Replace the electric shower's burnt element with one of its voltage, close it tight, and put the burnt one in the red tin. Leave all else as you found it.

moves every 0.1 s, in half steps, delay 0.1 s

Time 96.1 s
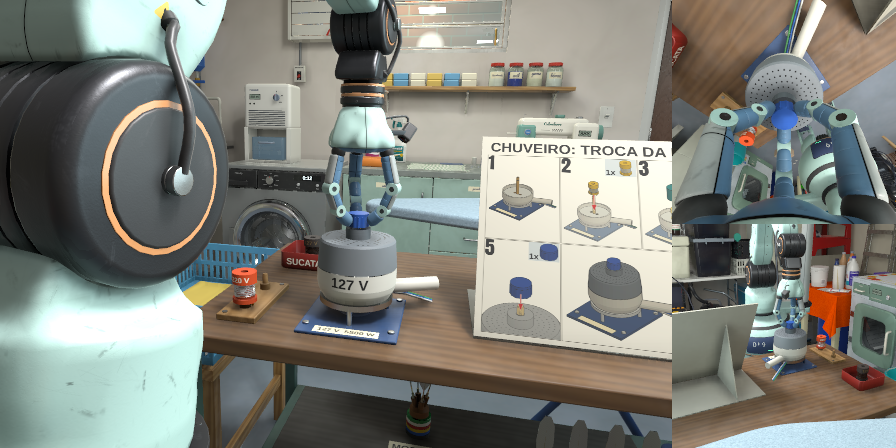C513 R509533417500600500517500401027t500479647i519511647m481511647e482420350

R500500500500408500500t500493500i506503500m494504500
R500500500501394498500t500495500
R500500500501392498500i502501500m497501500
R500500500498392499500
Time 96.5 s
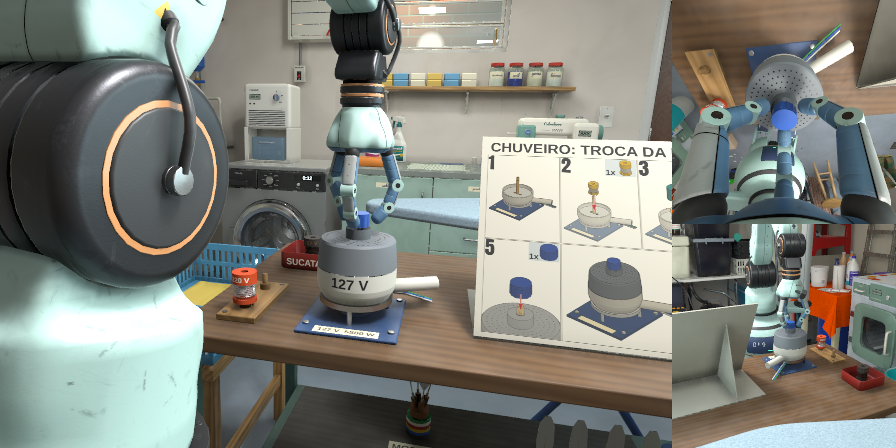C513 R509533417500600501580500439039t500473647i524514647m476514647e482420350

R500500500498392499500
R500500500500390500500
R500500500500392500500
R500500500498392499500
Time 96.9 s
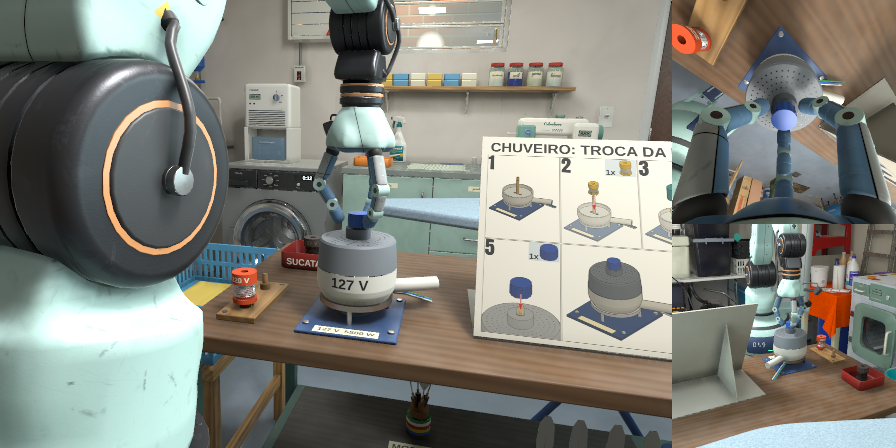C513 R509532417500600501598500518039t500473646i524514647m476514647e482420350

R500500500498394499500
R500500500500392500500
R500500500500392500500
R500500500500390500500
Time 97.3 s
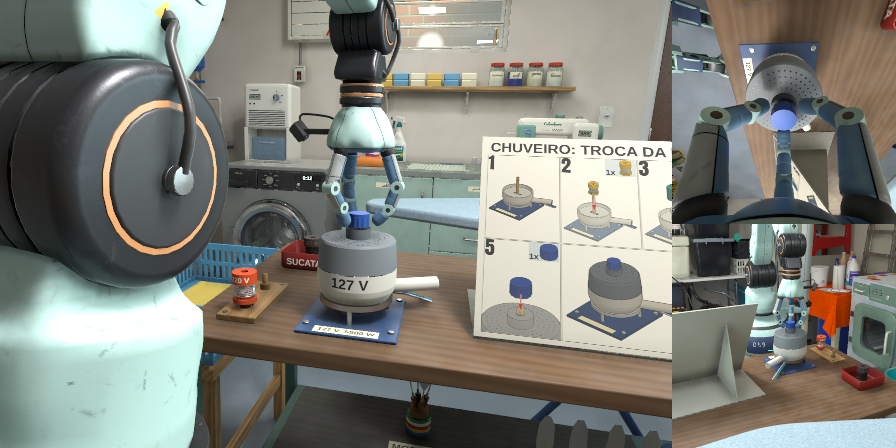C513 R509532417500600501554499584039t500473646i524514647m476514647e482420350

R500500500498394499500
R500500500498392499500
R500500500500392500500
R500500500500392500500
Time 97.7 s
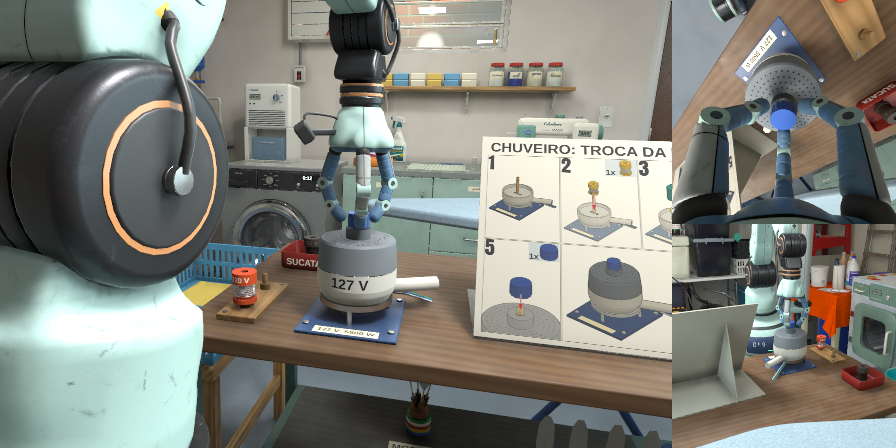C513 R509533417500600501475500597039t500473646i524514647m476514647e482420350

R500500500498394499500
R500500500498390499500
R500500500500392500500
R500500500500390500500
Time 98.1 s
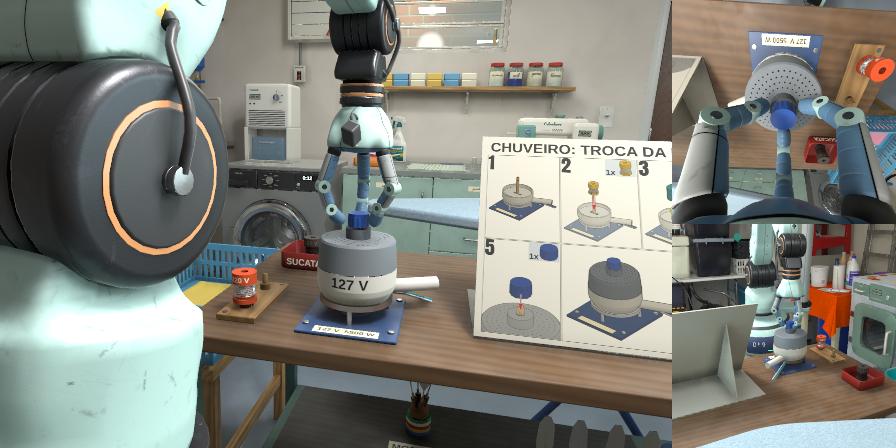C513 R509533417500600500412500548039t500473646i524514647m476514647e482420350

R500500500500392500500
R500500500500390500500
R500500500500394500500
R500500500501392498500
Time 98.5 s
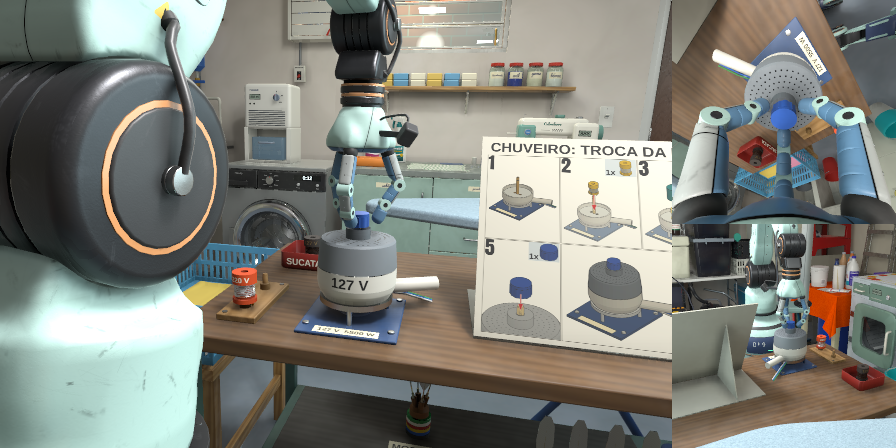C513 R509532417500600500405500469039t500473646i524514647m476514647e482420350

R500500500501398498500
R500498500498436499500
R500500500498478499500
hold
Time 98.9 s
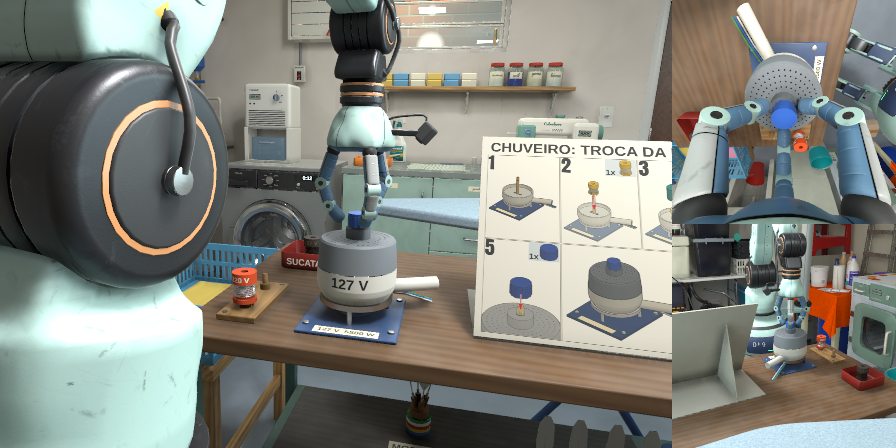C513 R509532417500600500431500427039t500473646i524514647m476514647e482420350

hold
R500500500502504501500t500505500i496497500m505497500
R500500500502508501500
R500500500500514500500t500505500i496497500
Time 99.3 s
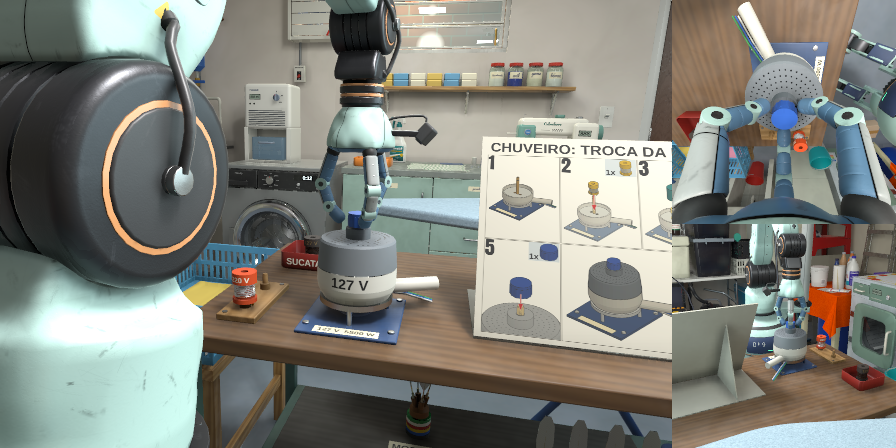C513 R509533417500600501429501429033t500476647i521512647m479512647e482420350

R500500500500524500500t500505500i495497500m505497500
R500500500500558500500t500505500i495498500m505497500
R500500500500592500500t500502500i499500500m505497500
R500500500500606500500t500503499i495498498m504497498
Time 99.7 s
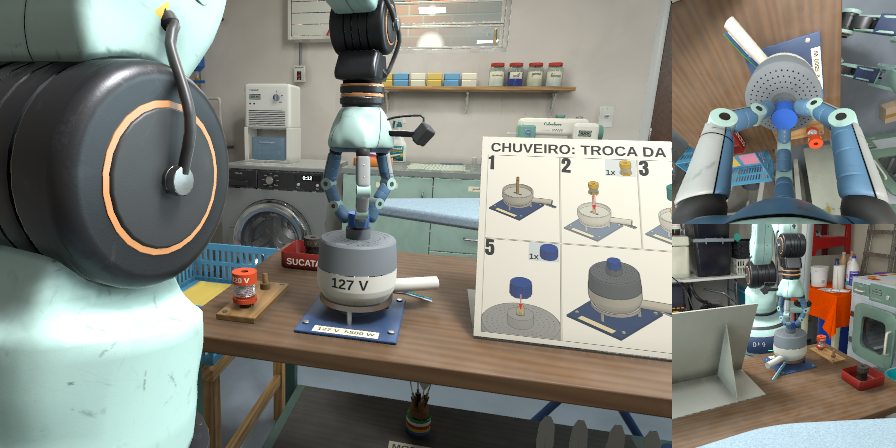C513 R509532417500600500407501464026t500479647i519510647m482510648e482420350

R498500499499610502500t500509495i487494493m512493493
R498500499499610502500t500515493i480489489m518489489
R500500500500610500500t500517491i479489488m520488487
R500500500500608500500t500517492
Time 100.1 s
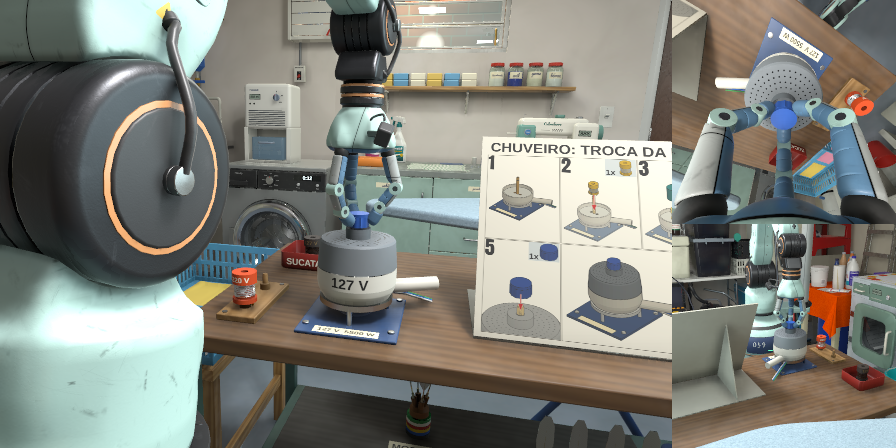C513 R509533417500600500411500545023t500480646i518509646m484509646e482420350

R498500499502608501500i480490489m519489488
R498498499502610501500
R498498499500608500500
R498498499500610500500
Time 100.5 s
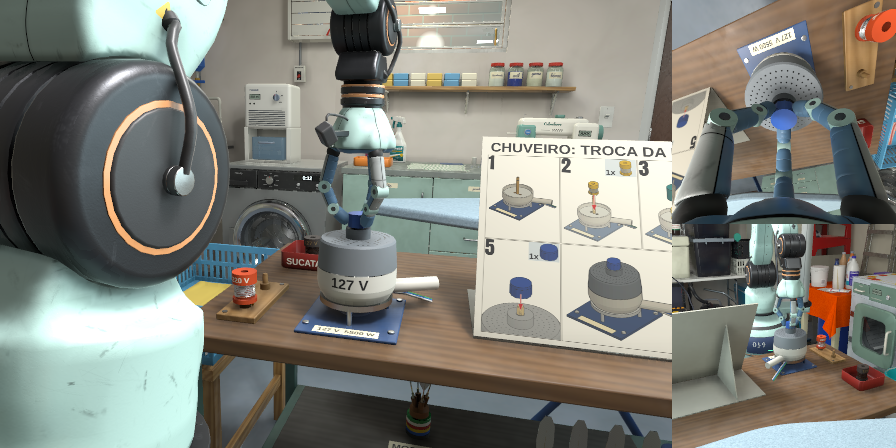C513 R510533416500600500473500596023t500480646i517509646m483510646e482420350

R497498501500608500500
R497498501500608500500
R499500502502608501500
R499500502502610501500
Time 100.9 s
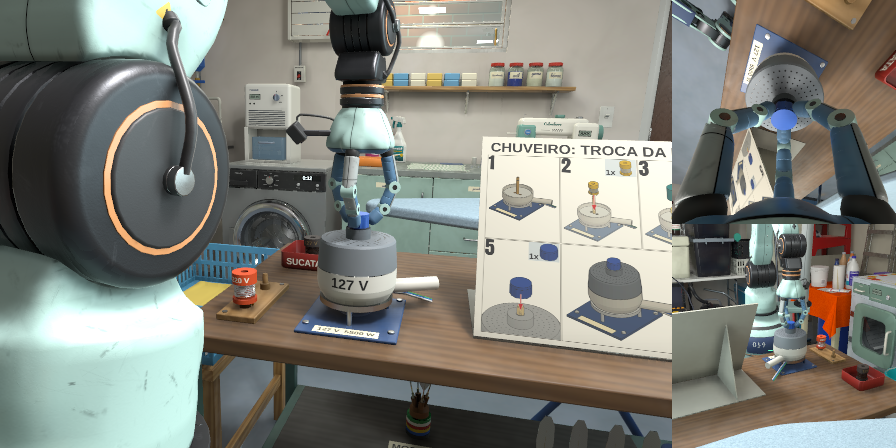C513 R510533416500600500552500585023t500480646i517510646m483510646e482420350

R497498501502610501500
R499498502500610500500
R499498502500608500500t500515493m520487488
R499500502500608500500
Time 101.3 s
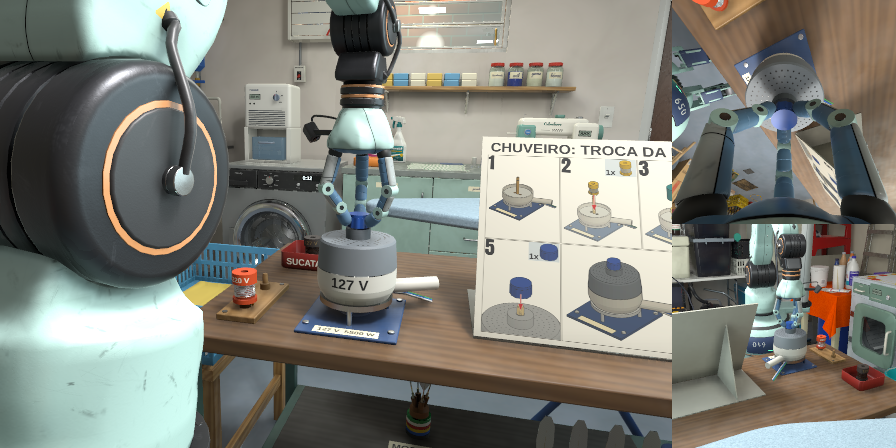C513 R509533416500600500598500520023t500481646i517510646m483510646e482420350

R499500502502610501500
R499498502503610499500
R499498502501612498500
R499500502500608500500
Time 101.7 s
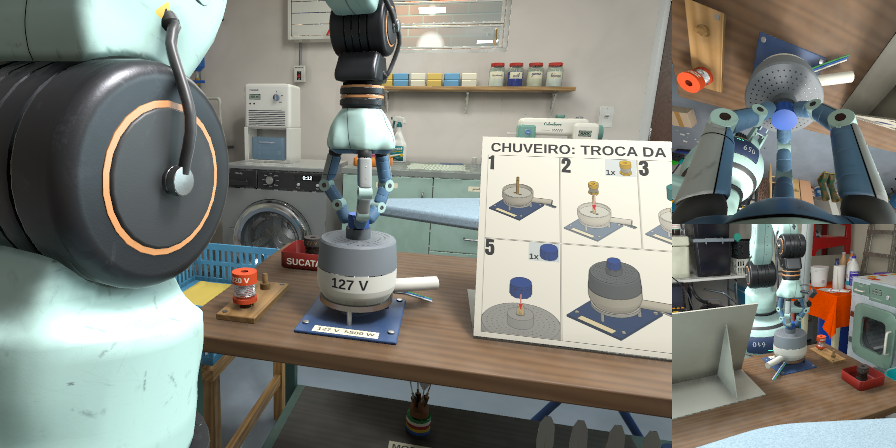C513 R509533416500600500581500441023t500481646i517510646m483510646e482420350

R499500502502610501500
R500500500502608501500
R500500500500602500500
R499500502500564500500
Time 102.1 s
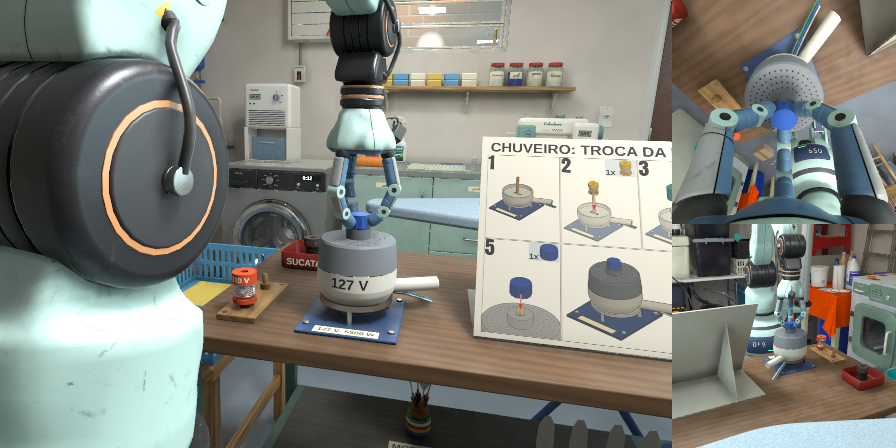C513 R509533416500600500514500401023t500481646i517510646m483510646e482420350

hold
hold
R500498500500500500500
Rt500512495i485491493m515490492
R500500500500496500500t500504499i495497498m505497498
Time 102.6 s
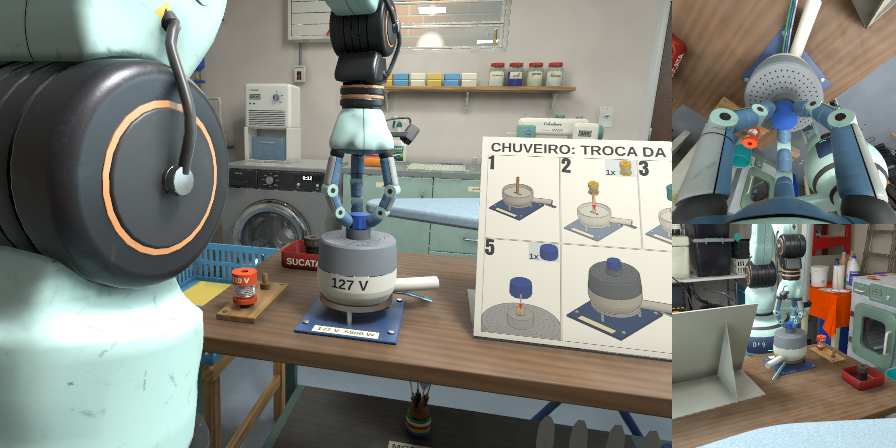C513 R509533416500600500503500400023t500481646i517510646m483510646e482420350

R500500500500492500500t500499500i501501500m499501500
R499500502500484500500t500497500i503502500m497502500
R499500502500470500500t500495500i504502500m496503500
R500500500500438500500t500493500i505502500m494503500
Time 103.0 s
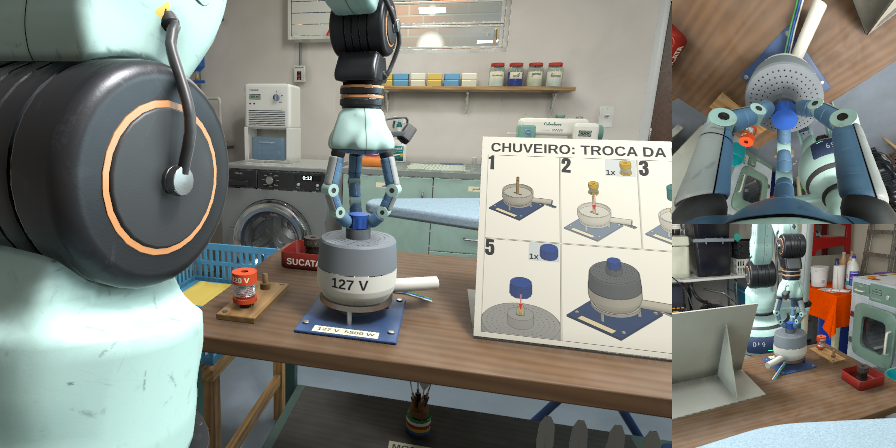C513 R509533417500600500517500401030t500478646i520512647m480511647e482420350

R500500500500410500500t500495500m496503500
R500500500498398499500m497501500
R500500500498396499500m499500500
R500500500500396500500
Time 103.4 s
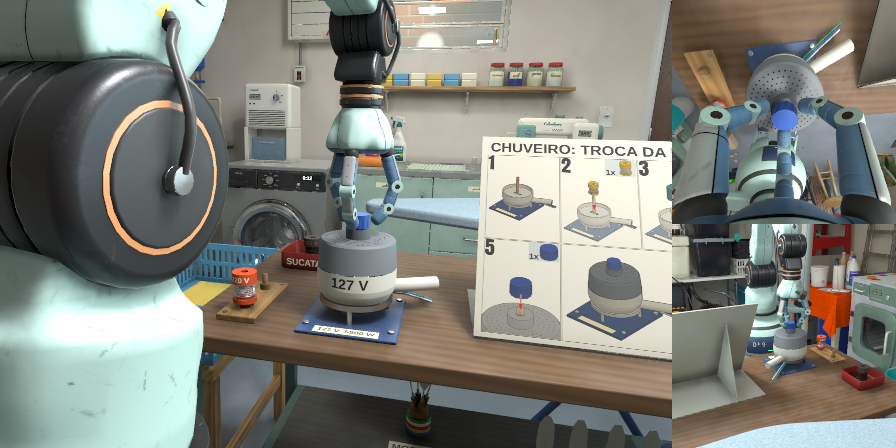C513 R509533417500600500578500437039t500473646i524514647m476514647e482420350

R500500500500394500500
R501500498500394500500
R500500500500394500500
R500500500500394500500
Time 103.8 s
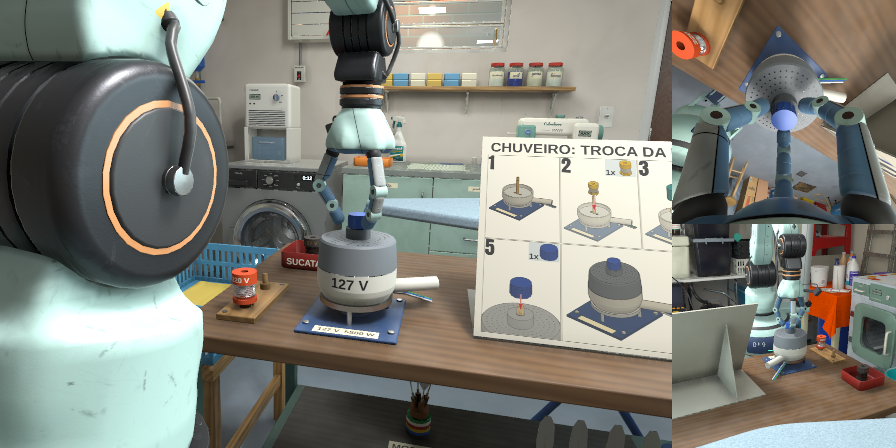C513 R509533417500600500599500513039t500473646i524514647m476513647e482420350

R500500500500396500500
R500500500498394499500
R500500500498396499500
R500500500500396500500
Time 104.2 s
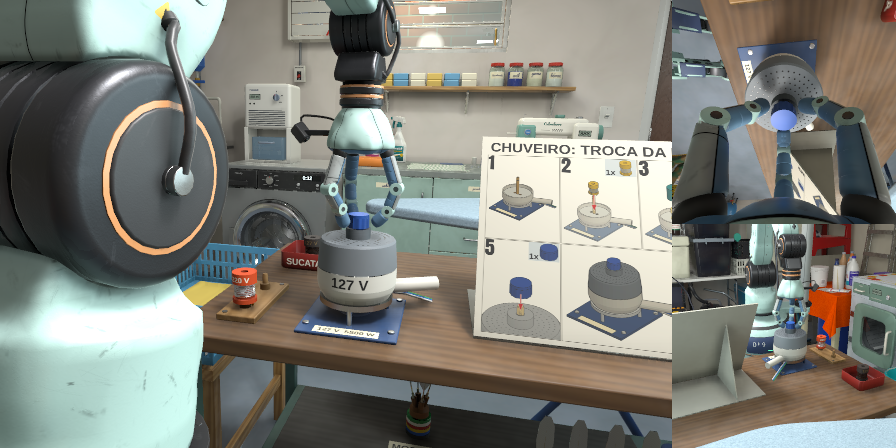C513 R509533417500600500560500580039t500473646i524514647m476513647e482420350

R500500500500396500500
R500500500500394500500
R500500500498396499500
R500500500498396499500
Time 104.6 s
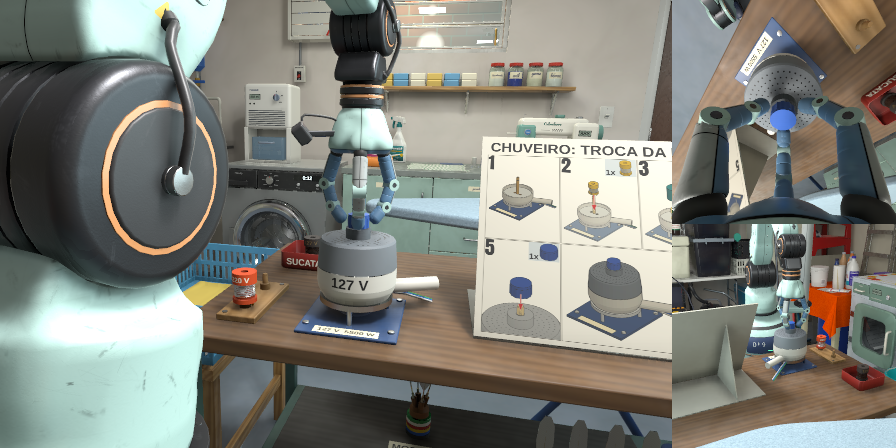C513 R509533417500600500484500599039t500473646i524514647m476513647e482420350

R500500500500396500500
R500498500500396500500
R500498500500396500500
R500500500500394500500
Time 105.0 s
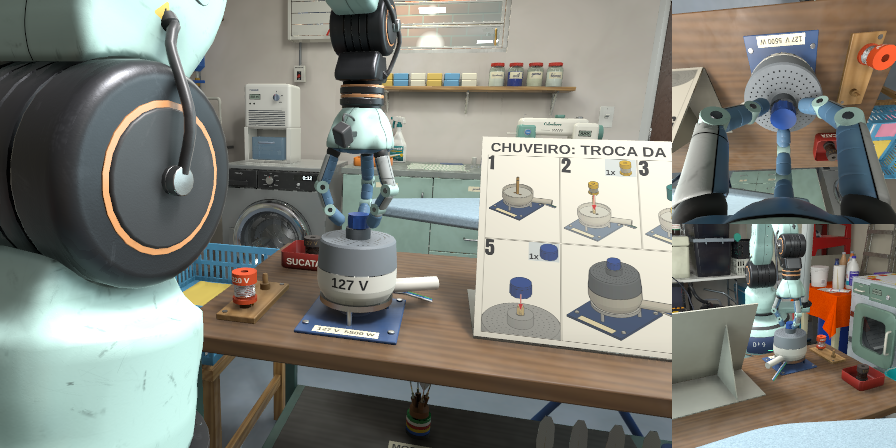C513 R509533417500600500419500558039t500473646i524514647m476513647e482420350

R500500500498396499500
R500500500499394497500
R500500500500402500500
R500500500500440500500
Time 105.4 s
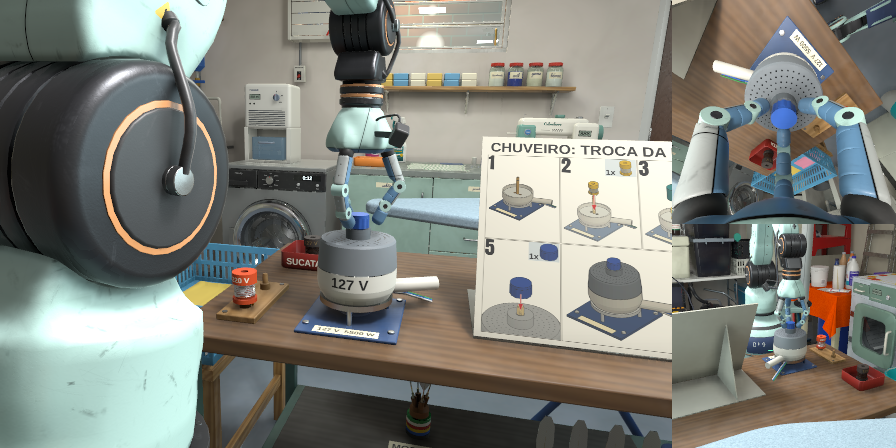C513 R509533417500600500401500484039t500473646i524514647m476513647e482420350

R500500500500480500500
hold
hold
R500500500500504500500t500505500i495497500m505498500
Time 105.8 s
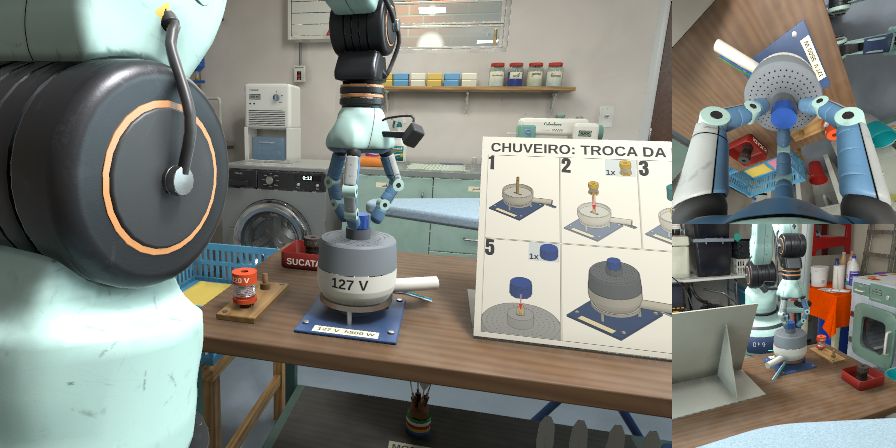C513 R509533417500600500403500475039t500473646i524514647m476513647e482420350

R500500500500508500500
R500500500500514500500m505498500
R500500500500524500500t500505500i495497500m505497500
R500500500500556500500t500505500i495497500m504497500
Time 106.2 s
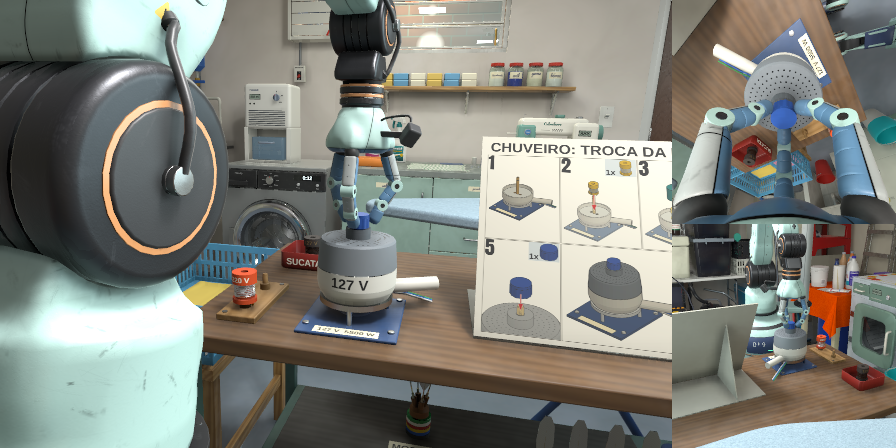C513 R509533417500600500401500486028t500478647i519511647m481511647e482420350

R500500500500588500500t500499500i497499500m505497500
R500500500500604500500t500505498i493497497m506496497
R500502500500606500500t500515493i481490489m518489489
R500502500502608501500t500524487i471485480m528483480
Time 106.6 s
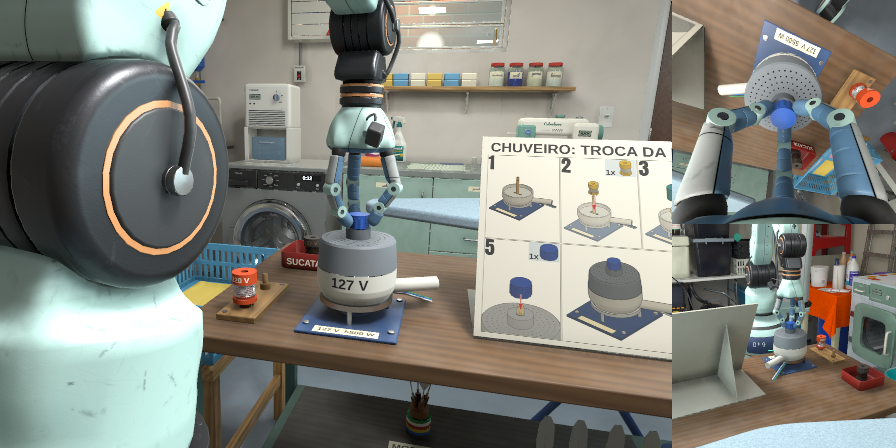C513 R509533417500600500417500556024t500479647i518509647m483510647e482420350

R500500500502606501500t500526486i469484478m530482478
R500498500500606500500t500525486m529482478
R498498499500604500500
R498498499500606500500t500524487
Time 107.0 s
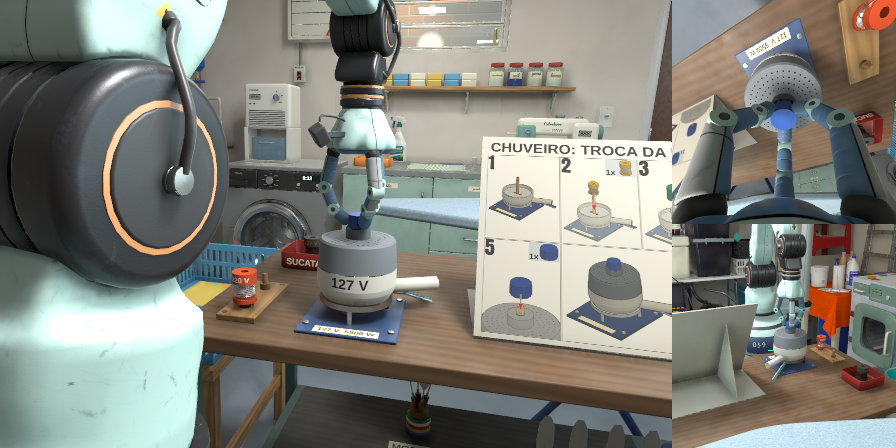C513 R509533417500600500482500598022t500480646i517509646m484510646e482420350

R498498499500608500500
R498498499502606501500
R498498499502604501500
R498498499500606500500
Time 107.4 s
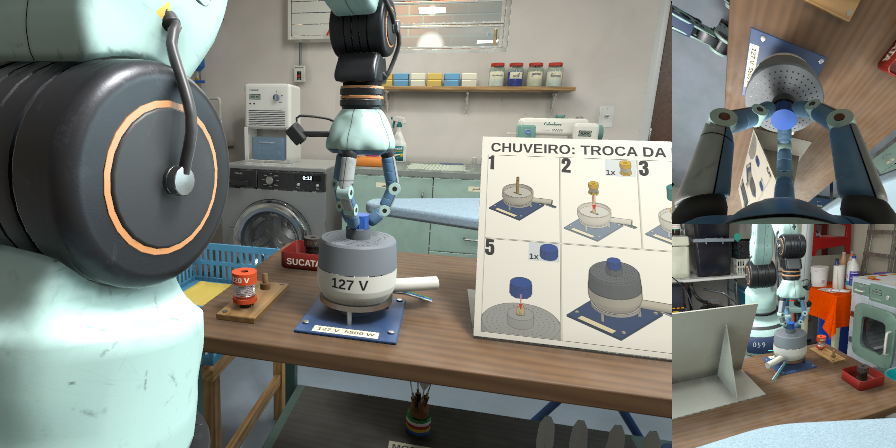C513 R510533416500600500558500581022t500481646i517509646m484510646e482420350

R497498501500608500500
R497498501502606501500
R499498502502600501500
R499498502500580500500
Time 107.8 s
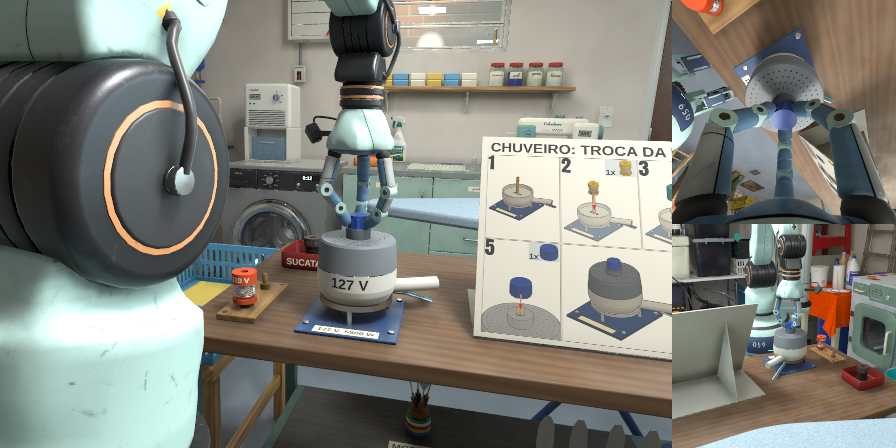C513 R510533416500600500599500516022t500481646i518508646m485512646e482420350

R499498502500556500500t500523487m527479478
R499498502502544501500i467487478m526477478
R499498502502542501500
R499498502500532500500i466489478m524475479
